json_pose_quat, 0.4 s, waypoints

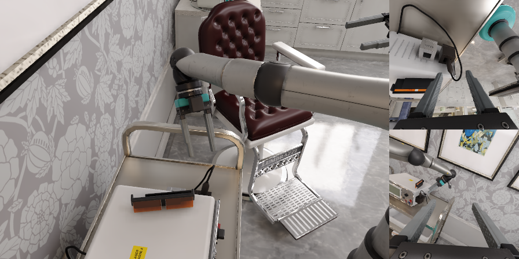R 340 -85 1279, 50 85 -17, 86 -45 25, 80. L 417 370 1054, -57 16 -80, -27 -96 0, 50. Camera -47 753 1609, 61 -47 -63, -60 -80 2
{"right": {"position": [0.340, -0.085, 1.279], "rotation": [0.247, -0.610, -0.462, -0.595], "gripper": 0.080}, "left": {"position": [0.417, 0.370, 1.054], "rotation": [0.042, -0.941, 0.130, 0.310], "gripper": 0.050}}

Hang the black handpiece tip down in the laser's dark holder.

{"left": {"position": [0.419, 0.366, 1.059], "rotation": [0.042, -0.942, 0.127, 0.309]}}
